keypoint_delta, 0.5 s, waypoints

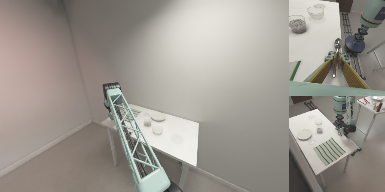R -223 771 857, 57 72 -40, -58 0 -82, 7. Base. Camera 1708, 0 39 92, 100 0 0

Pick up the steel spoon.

R500481499496501496504501507 B500500500
